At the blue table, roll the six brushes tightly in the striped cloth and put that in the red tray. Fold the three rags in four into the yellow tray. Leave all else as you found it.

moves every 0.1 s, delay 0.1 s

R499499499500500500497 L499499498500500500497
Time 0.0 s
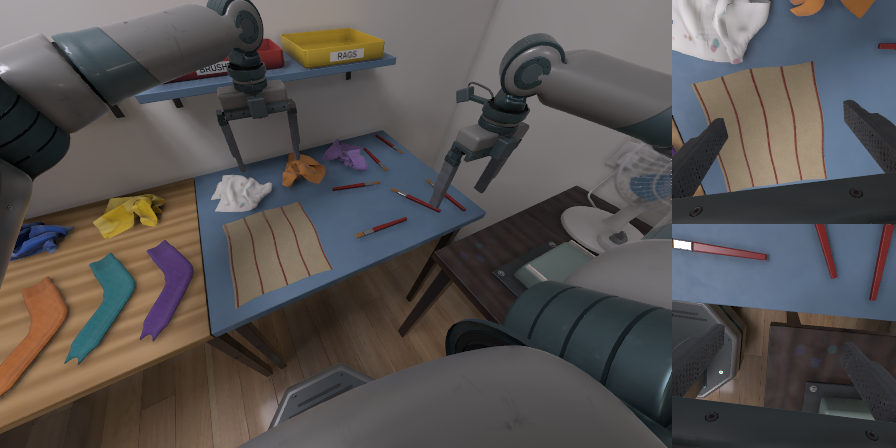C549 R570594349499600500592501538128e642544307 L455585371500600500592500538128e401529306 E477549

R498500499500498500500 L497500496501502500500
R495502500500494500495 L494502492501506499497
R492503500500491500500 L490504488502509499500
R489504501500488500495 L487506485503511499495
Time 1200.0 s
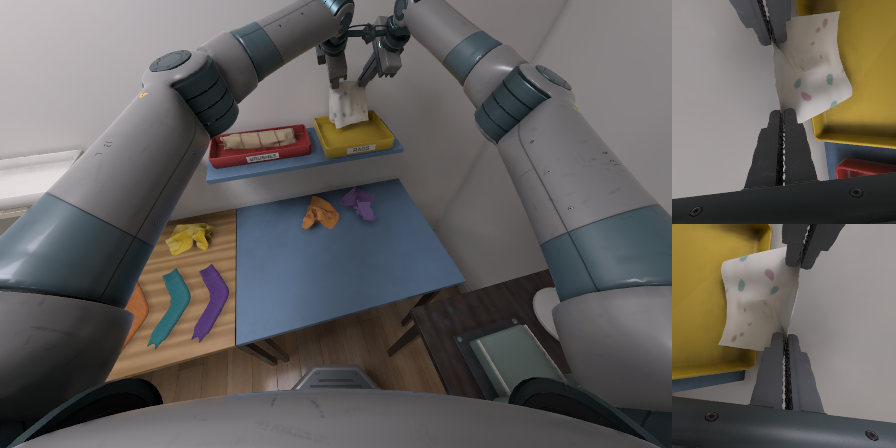C552 R518575454468576557481436574004e570543337 L496575448501576565518564425003e442538338 E500552

hold
hold
hold
hold
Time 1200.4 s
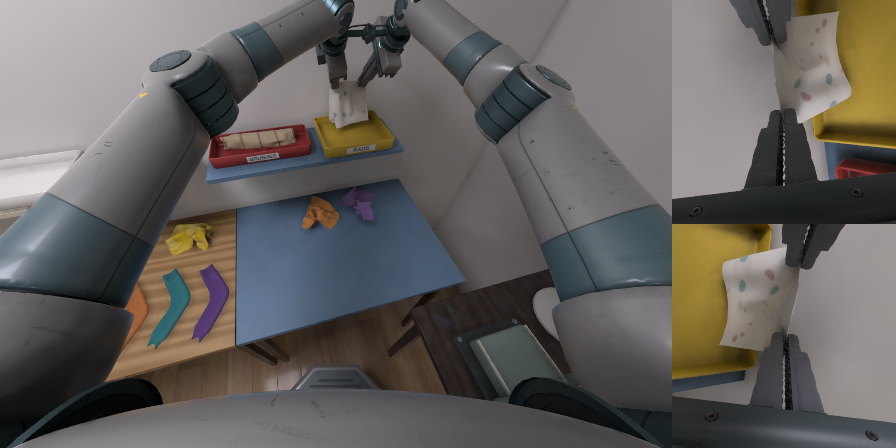C552 R518575454468576557481436574004e570543337 L496575448501576565518564425003e442538338 E500552

hold
hold
hold
hold
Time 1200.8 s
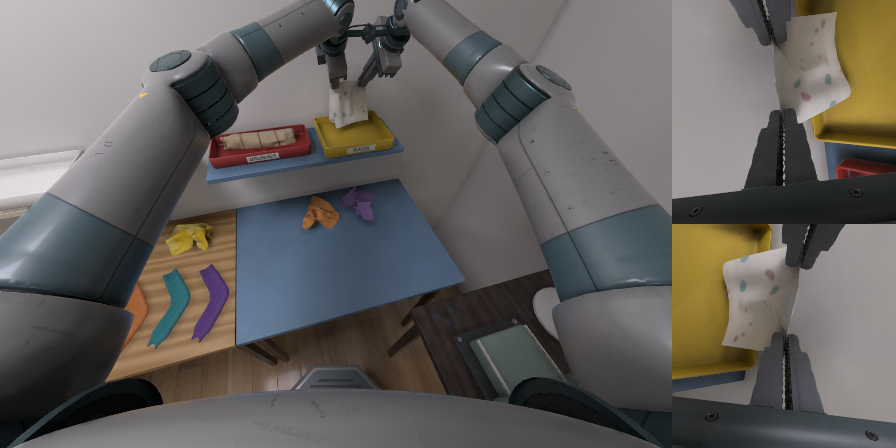C552 R518575454468576557481436574004e570543337 L496575448501576565518564425003e442538338 E500552

hold
hold
R502492488498500500500 L501492488499500499500
R504486477497500499500 L504486477497500499500
R507482464497500499500e532492493 L506483464
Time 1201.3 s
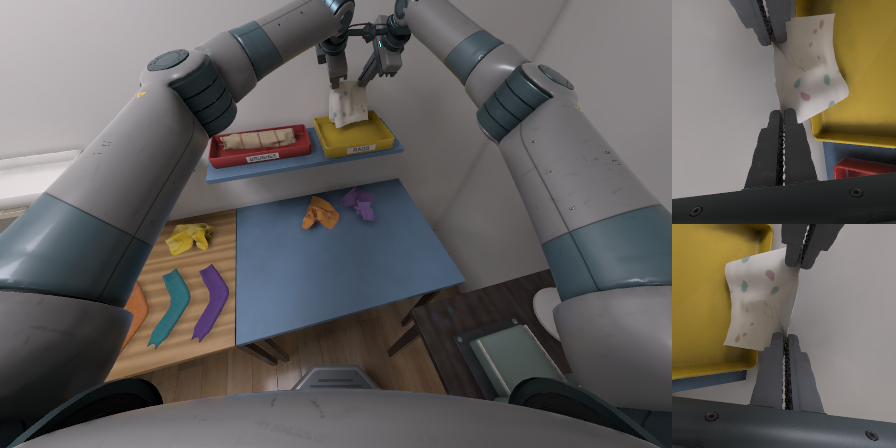C552 R519574452468576556481437575004e571542337 L496574446501576565519563425003e441538337 E500552

R508484456 L508484457e481490499
R504490476 L504490477499500500500
R497496508 L498496509
R493497521 L495497522
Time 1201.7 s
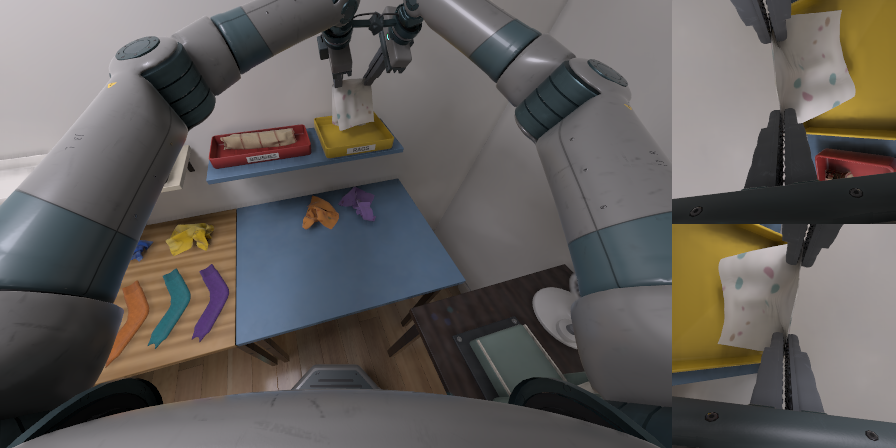C552 R521569442468578555480438576004e584540335 L498569436501577563519562424003e433535338 E500552

R496491508 L496491509
R501492484 L500492484
R507503464 L505503464
R506512472 L505511472
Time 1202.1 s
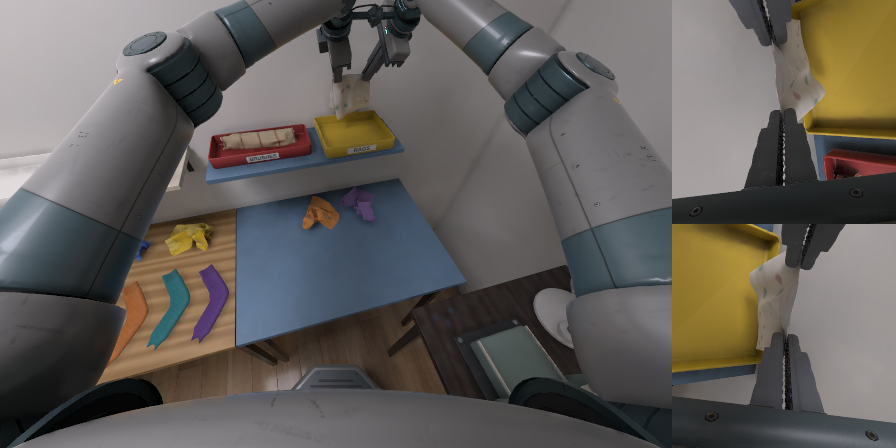C552 R521568443469578554480439577004e580538334 L498568437502578563519562424003e438533336 E500552

R500509502 L500509501
R493500529 L494500529
R492491524 L493492525
R496485502 L496485503
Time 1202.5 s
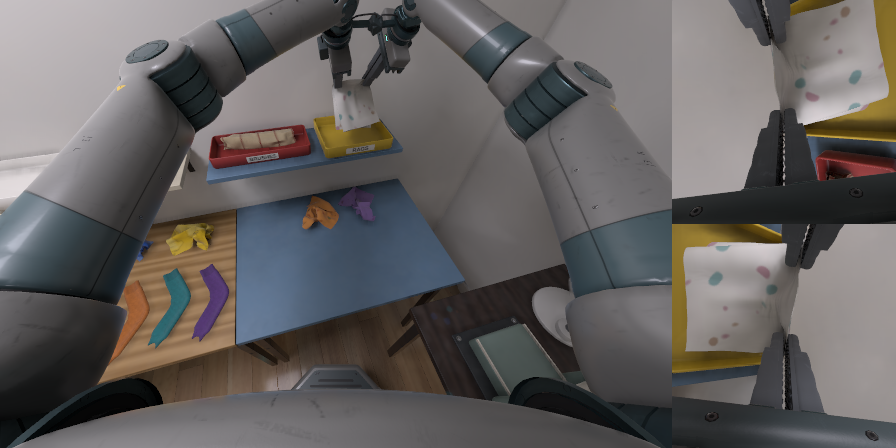C552 R520570445468578553480439577004e581541336 L497570439501578562519561423003e436535338 E500552

R503492477e524500494 L502493477e487497499
R507507465e536511491 L506507464
R504513484e511511498 L503513484
R497507516 L497507517
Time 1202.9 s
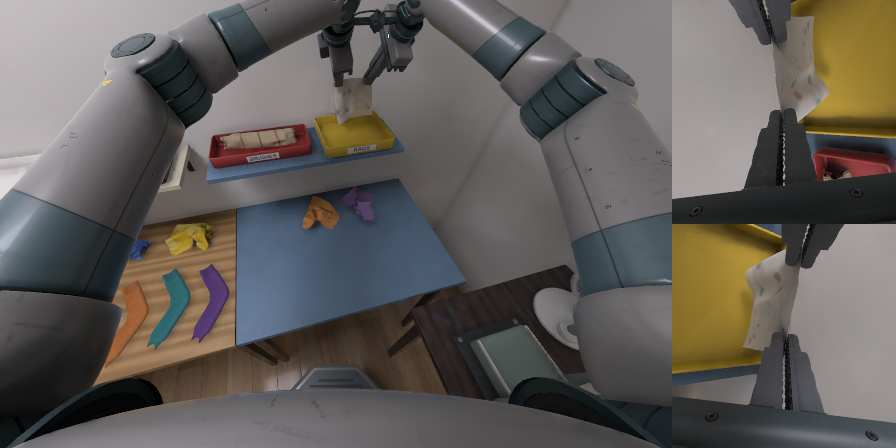C552 R522569439469577555480438576004e586540334 L499569433502577564519562424003e433534337 E500552

R491501534 L492501535
R491501526 L492501526
hold
hold
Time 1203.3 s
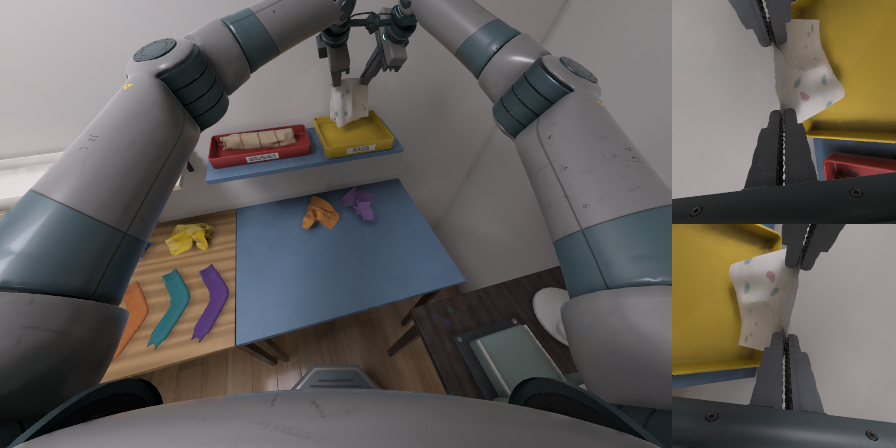C552 R520571447468578553480439577004e576540335 L497571441502578562519561423003e439535336 E500552

hold
hold
hold
R499501500
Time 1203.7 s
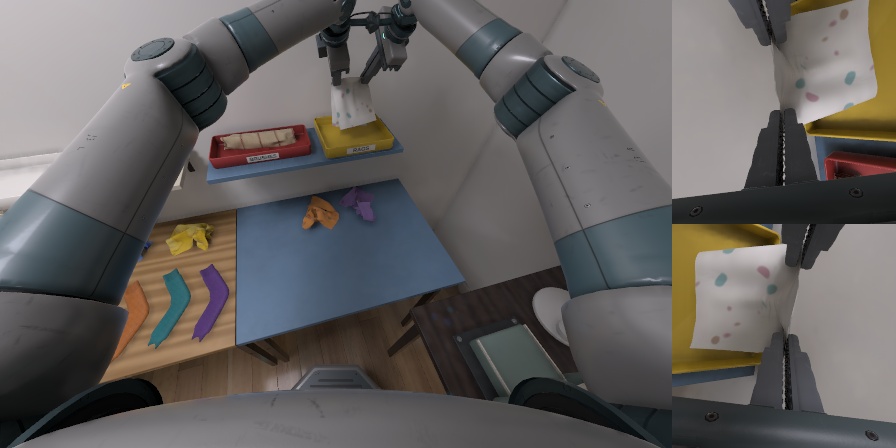C552 R520570448468578554480439576004e576540337 L497570442502578563519562424003e438535338 E500552

hold
hold
R499497498 L498498498
R499497498
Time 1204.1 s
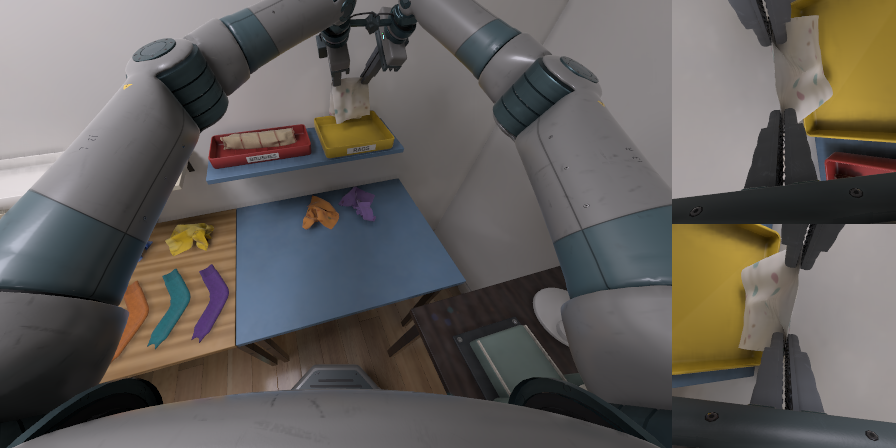C552 R520571448468578554480439577004e576540336 L497571442502578563519561423003e439535337 E500552

hold
hold
hold
hold
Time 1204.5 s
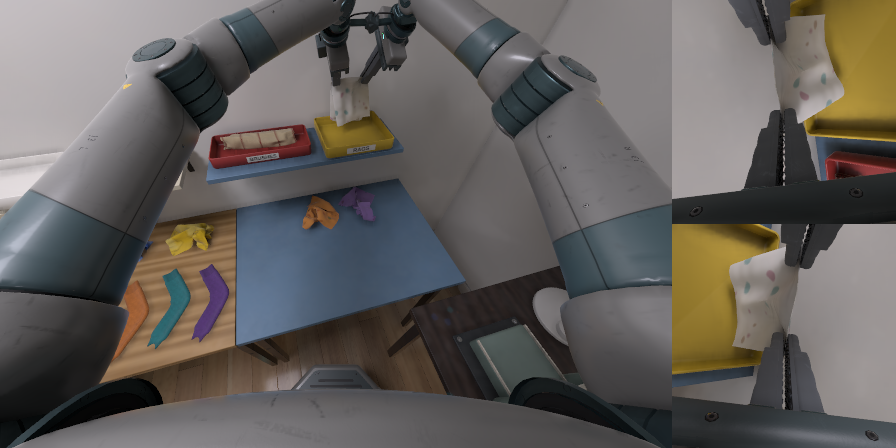C552 R520570448468578554480439577004e575540336 L497570442502578563519561423003e439535337 E500552

hold
hold
hold
hold
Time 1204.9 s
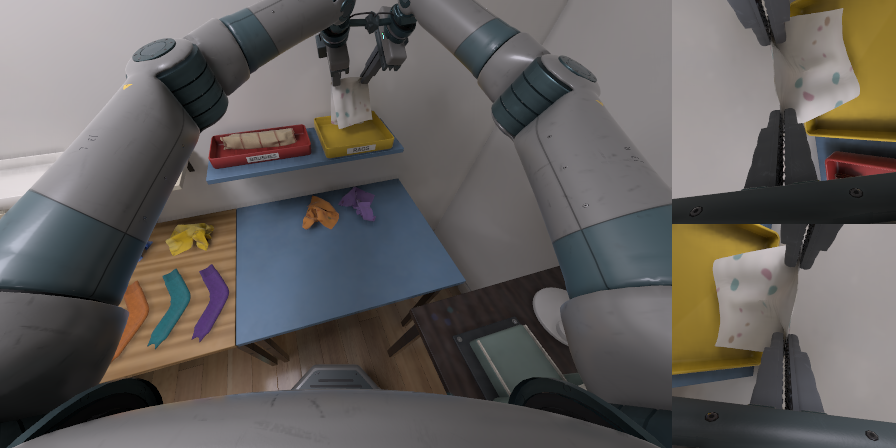C552 R519571448468578554480439577004e575540336 L497571442502578563519561423003e439535337 E500552

hold
hold
hold
hold
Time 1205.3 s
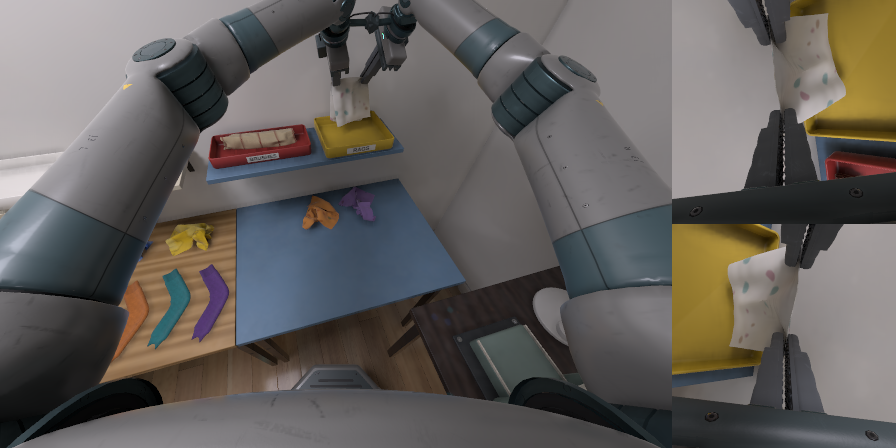C552 R520571448468578554480439577004e575540336 L497571442502578563519561423003e439535337 E500552

hold
hold
hold
hold
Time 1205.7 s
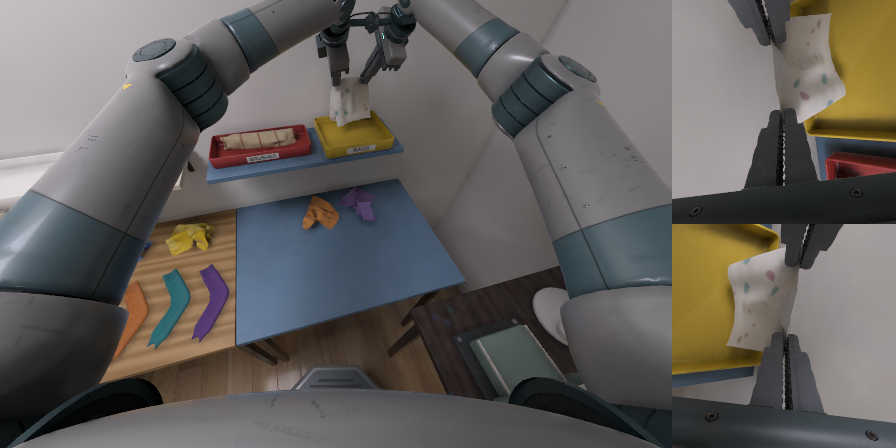C552 R519571448468578554480439577004e575540336 L497571442502578563519561423003e439535337 E500552

hold
hold
hold
hold
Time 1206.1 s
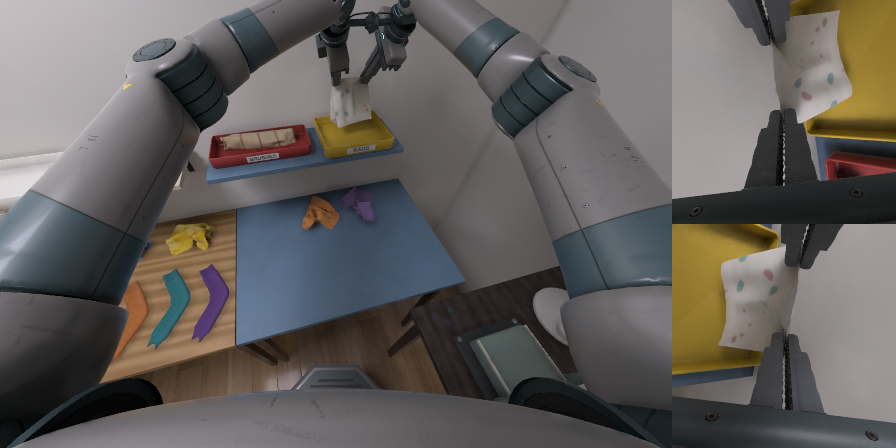C552 R519571448468578554480439577004e575540336 L497571442502578563519561423003e439535337 E500552

hold
hold
R502501484498500500500 L502501484498500499500
R505504470496500499500 L504503470496500499500
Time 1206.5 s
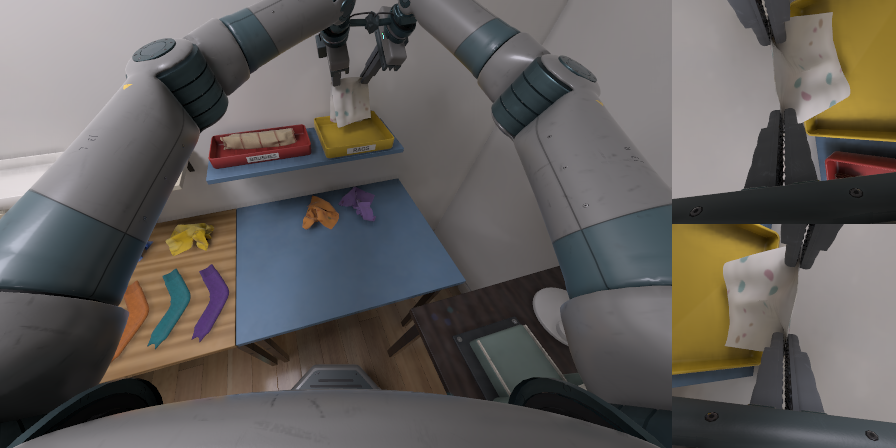C552 R519571448468578554480439577004e575540336 L497571442502578563519561423003e439535337 E500552

R508506459494500499500 L506506459494500498500
R508507457493499499500 L508508457493500498500
R507511462492499498500e519502494 L507512463492500498500
R506516470492500498500 L505516471491500498500
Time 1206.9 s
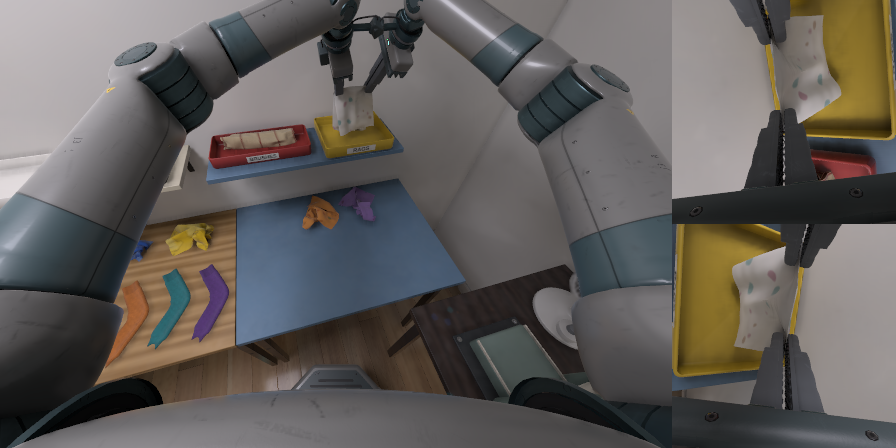C552 R522573435469582549479444580004e587542334 L499573429503582558520556420003e432536338 E500552

R504519479492500498500 L504519479492500498500
R503521486493500498500 L502521486493500498500
R500521495495500499500 L500521495495500499500
R498519503497500499500 L498519503e507509501
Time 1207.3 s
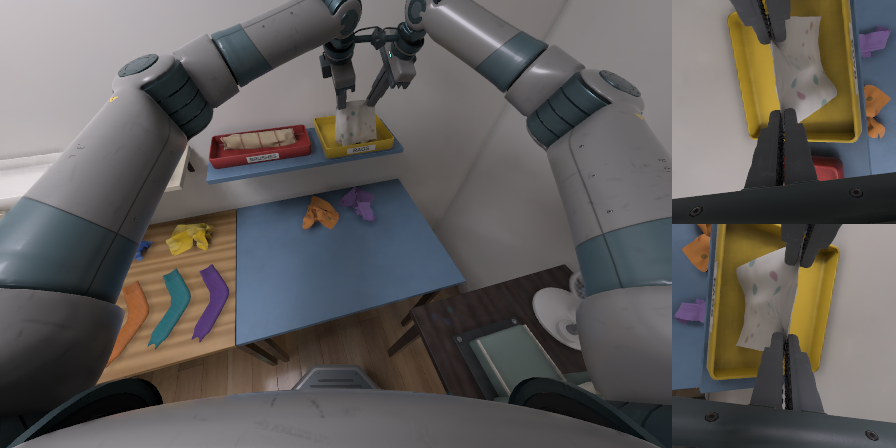C552 R524581428471587541478452585004e591543333 L501580422505587549522547415003e430539338 E500552

R495518511498500499500 L496518511498500500500e510508500
R494517516 L494517516
R493519521501500500500 L493518521501500500500
R493519523 L492519524503500500500
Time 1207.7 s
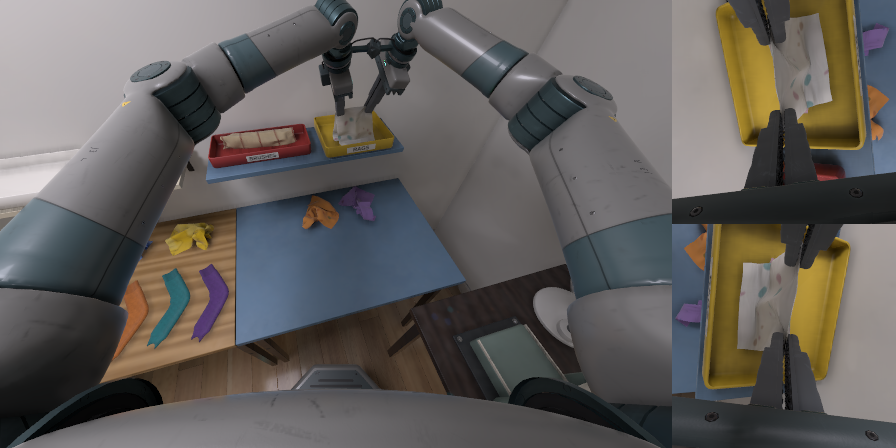C552 R522587433472588539478455586004e585545334 L499587427505588547522545413003e433542338 E500552

R493519524504500501500 L493519525504500500500
R492516524505500501500 L493517524505500501500
R493513522506500501500 L493513522505500501500
R494510519505500501500 L493510519505500501500
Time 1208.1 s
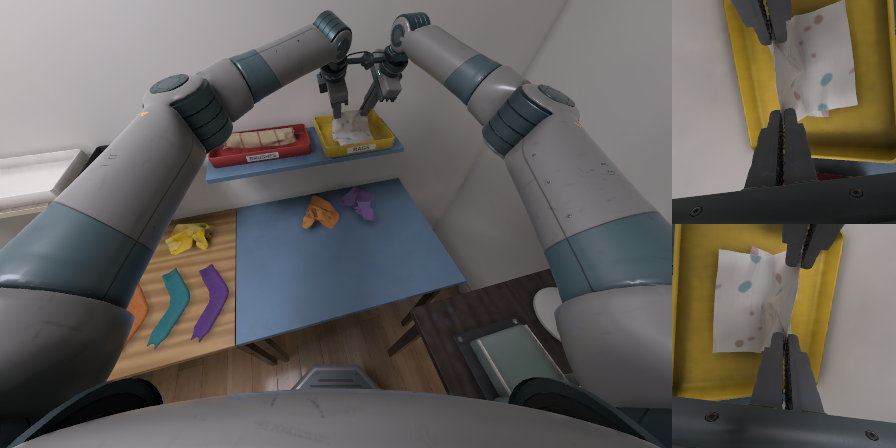C552 R520594442471586542478451585004e577549336 L497594436505586551521549415003e436546338 E500552

R494507517505500501500 L494507517505500501500
R495505515505501501500 L495506515505500501500
R495504512504501501500 L495504513504500501500
R497503509503500500500 L496503510504500501500
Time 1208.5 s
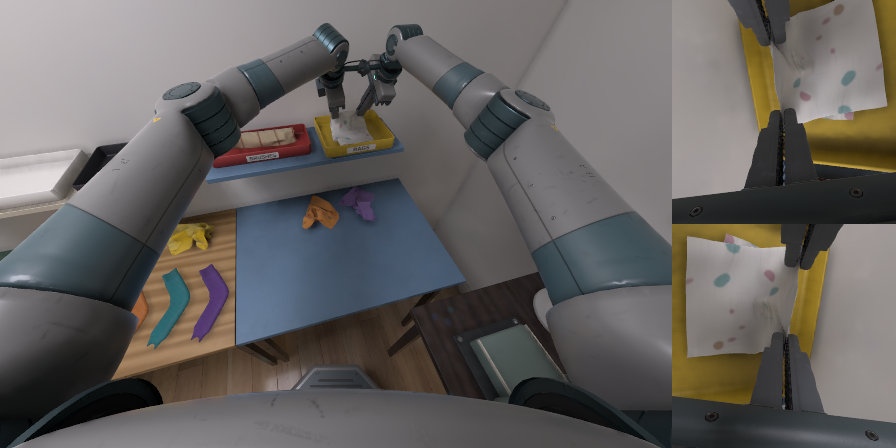C552 R518597449470583547479446582004e570551338 L496597443504583555521554418003e439549338 E500552

R498501504502500500500
L499500500
hold
hold
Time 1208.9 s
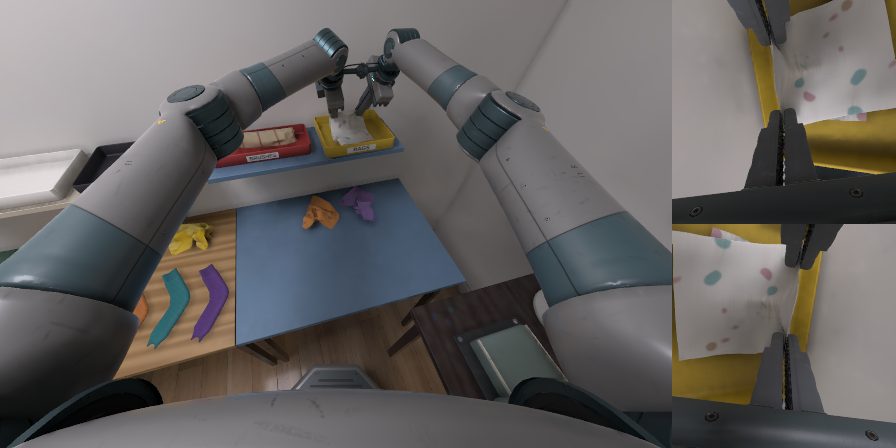C552 R518598451470582549479445581004e567552338 L495598445503582558520556420003e440550338 E500552

R500499497
hold
L500499498
L500498497
hold
L500498497
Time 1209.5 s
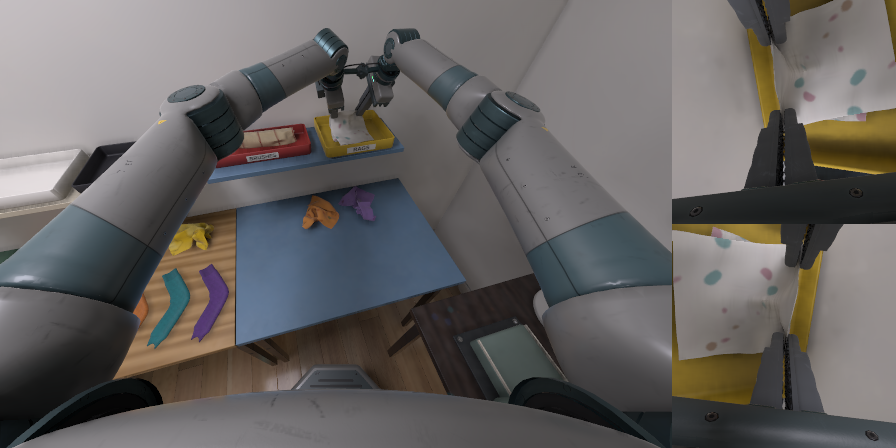C552 R518598451470582549479445581004e567552338 L495598445503582558520556420003e440550338 E500552

hold
hold
R499493499502500501500 L499493500501500500500
R498487502503500501500 L498488502502500501500
R498481504504500501500 L498481504504500501500
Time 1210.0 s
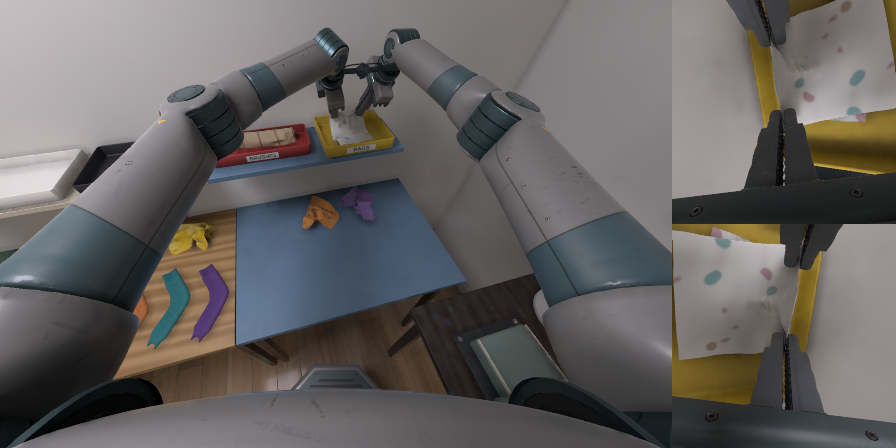C552 R518598451470582549480444580004e567552338 L495597445503582558520556420003e440549338 E500552

R497478504504500501500 L498479504505500501500
R498476504505500501500 L497476505505500501500
R497475504505500501500e492489500 L497475505505500501500
R498476504505500501500e492488501 L498476505504500501500
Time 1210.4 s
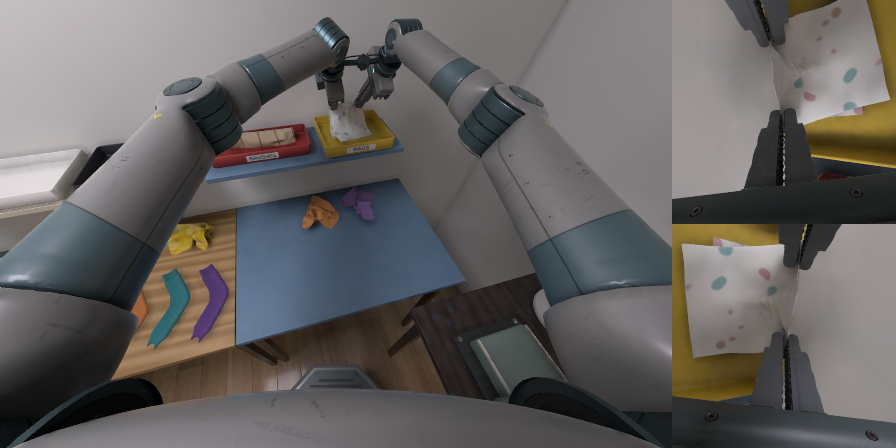C552 R517591454469579553480440578004e566549338 L494591448502579562519560423003e440546338 E500552

R498477503504500501500 L498477504504500501500
R499480502504500501500 L498480503504500501500
R499483501503500501500 L499483502
R499485500503500501500 L499485501503500500500
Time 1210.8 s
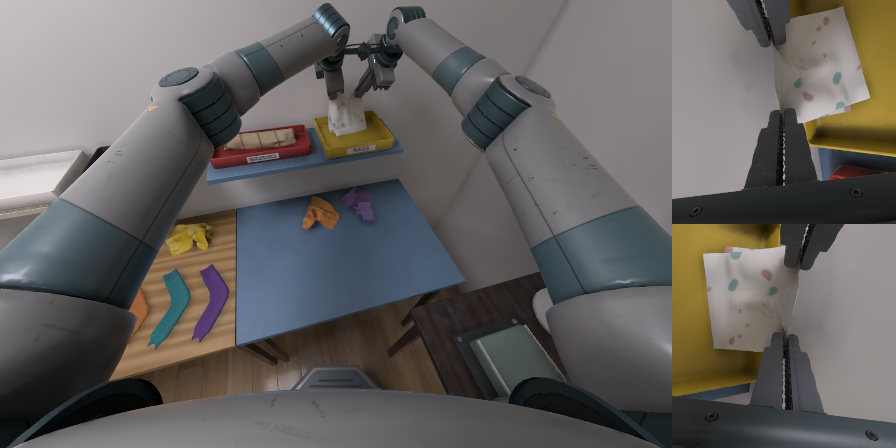C552 R516584456468576557481436574004e566546338 L494583450501576565518564426003e441543338 E500552

R499487500 L499487500
R499489499502500500500 L498489500502500500500
R499491499 L499491499
L499494499501500501500
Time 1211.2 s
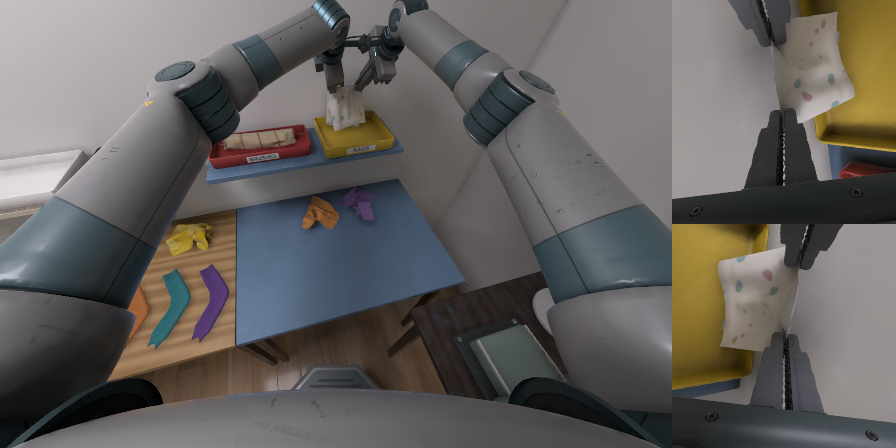C552 R516579457467574559481434573004e566544338 L494579451501574567518566427003e441541338 E500552

R499496497
hold
hold
hold
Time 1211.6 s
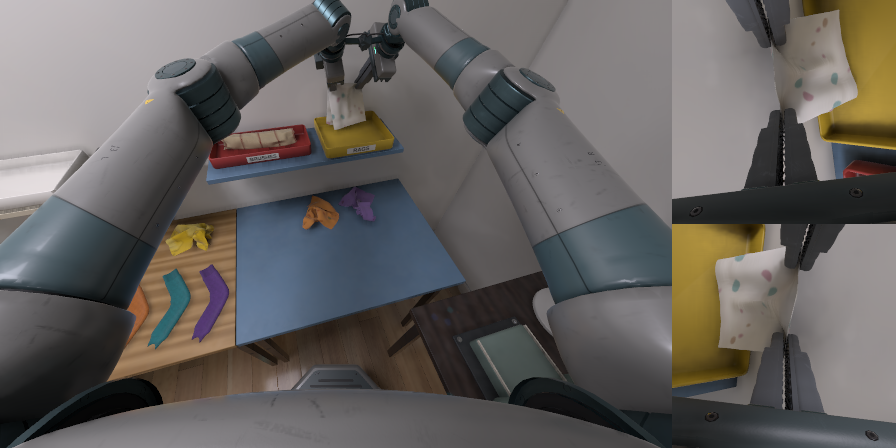C552 R516578458467574559481434572004e566544338 L494578451500574568518567428003e442541338 E500552

hold
hold
R500499495
R501498495
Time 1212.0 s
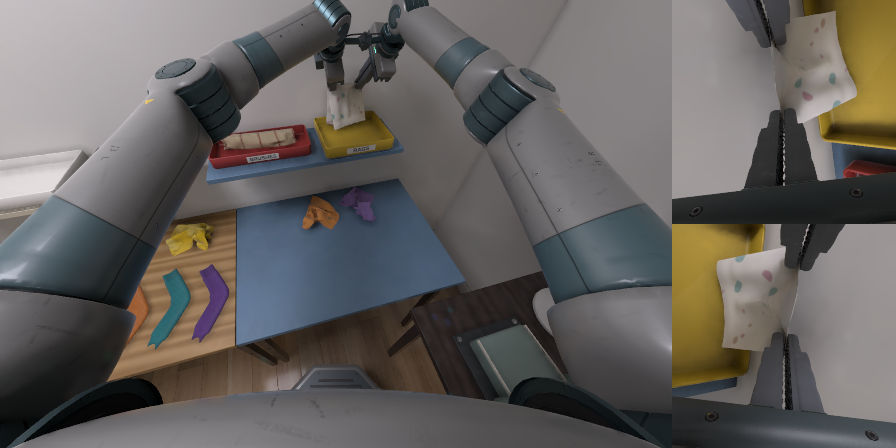C552 R516578458467574559481434572004e566544338 L494578451500574568518567428003e442541338 E500552

hold
hold
hold
R499499497
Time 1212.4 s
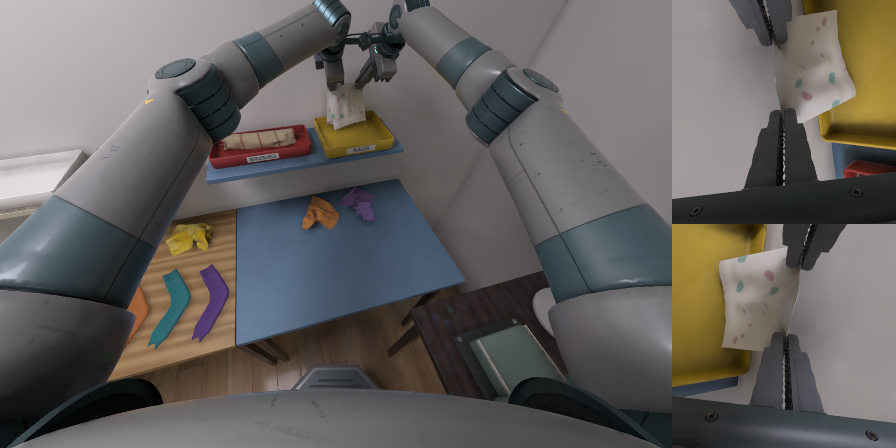C552 R516578457467574559481434572004e567544338 L494578451500574568518567428003e442541338 E500552

hold
hold
hold
hold
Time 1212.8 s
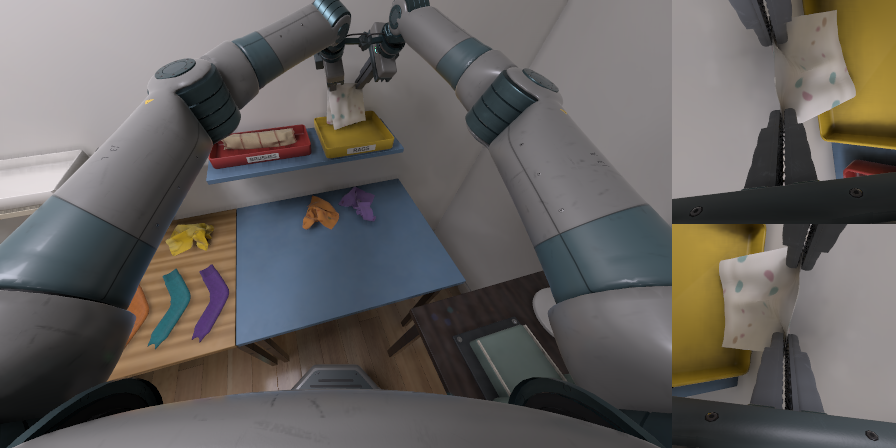C552 R516578457467574559481434572004e567544338 L494578451500574568518567428003e442541338 E500552

R500500493 L500500493
R501501489 L501501489
R503502485 L502503485e492501500
R504503482 L504503483
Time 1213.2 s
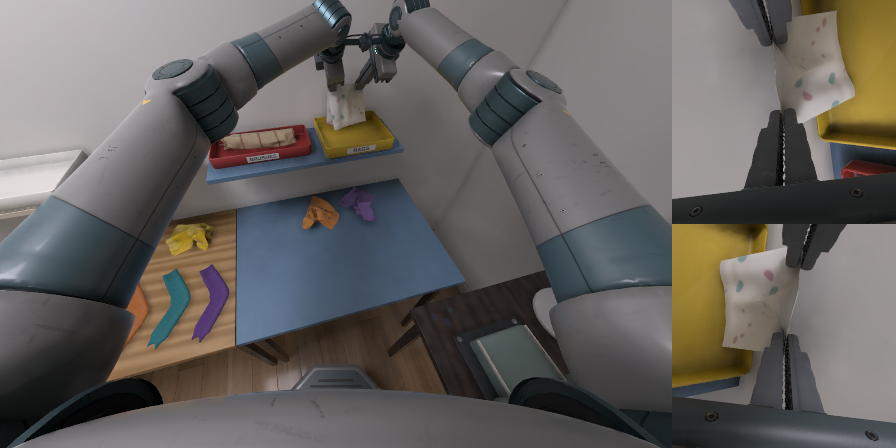C552 R517578456467574559481434572004e570545337 L494578450500573568518567428003e440541338 E500552

R505505480 L504504481
R505507478 L505506479499500499500
R505509477499500500500e522506495 L504509478
R505510476498500500500 L504511477498500499500
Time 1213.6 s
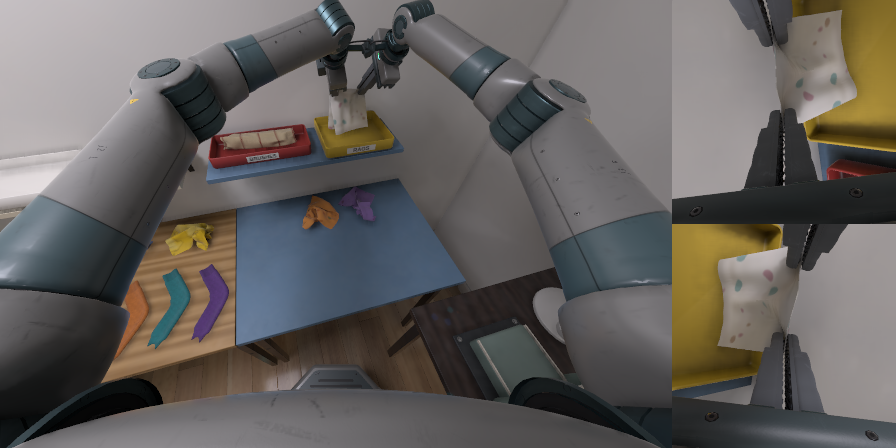C552 R518580450467574559481433572004e580547336 L496580444500573568518567428003e435541338 E500552

R505512475497499500500 L505513475497501499500
R505514474497499500500 L505514474497500499500
R506517474496500499500 L505517474496500499500e495506501
R505519475495500499500 L506520474495500499500
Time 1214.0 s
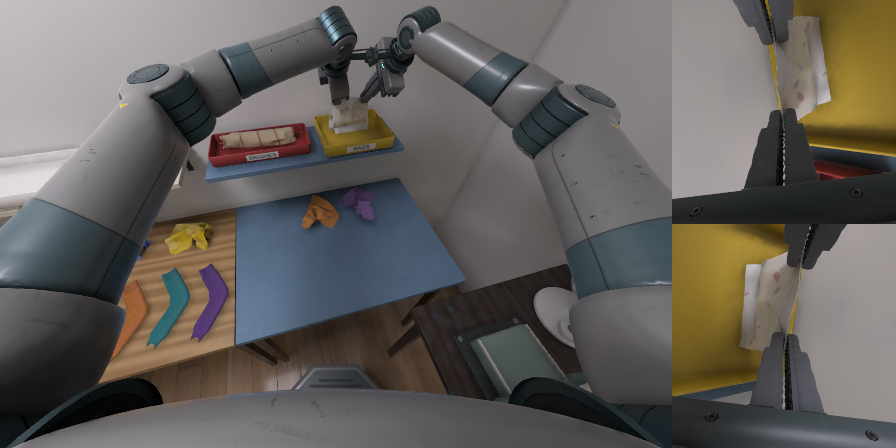C552 R520584441467575557481435574004e589548333 L497583436501575566519565426003e430543338 E500552

R505521475494500499500 L505521475494500499500
R505523476494500499500 L504523476494500499500
R505522478494500498500 L504522478493500499500
R504521480493500498500 L504522480493500498500
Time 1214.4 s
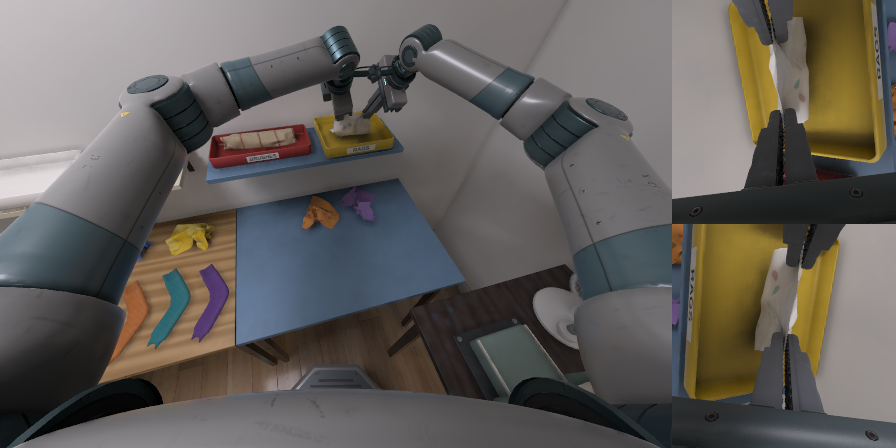C552 R522592433468579553481440578004e595552331 L499592427502579561519560422003e427546338 E500552

R503519483493499498500 L503520483494500498500
R502517486494500499500 L502517486495500498500
R502515489495500499500 L501515489495500499500
R501513490496500499500 L501513491496500499500
